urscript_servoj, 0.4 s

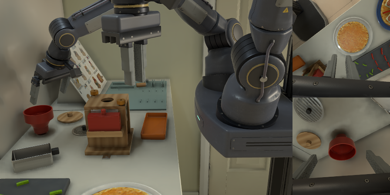R joints -44 70 -35 57 -10 52 64, 652 16 995, 40 -22 -89, 51 86 1, 109. L joints -3 -4 -14 106 -22 75 -45, 341 350 1142, 0 0 -100, 64 77 0, 19. Torso joints 579. Base. Camera 288 909 1304, 5 -94 -34, -100 -4 -4
servoj([-0.7606, 1.2252, -0.6031, 0.9956, -0.1780, 0.9116, 1.1181]) # right
rq_move(1) # right
servoj([-0.0548, -0.0644, -0.2397, 1.8456, -0.3766, 1.3079, -0.7837]) # left
rq_move(211) # left
set_torso([0.579])
set_base([0.000, 0.000, 0.0000])

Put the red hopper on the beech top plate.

servoj([-0.6877, 1.3209, -0.6106, 0.9082, -0.1966, 0.8477, 1.0993]) # right
servoj([-0.0546, -0.0653, -0.2399, 1.8462, -0.3765, 1.3083, -0.7844]) # left
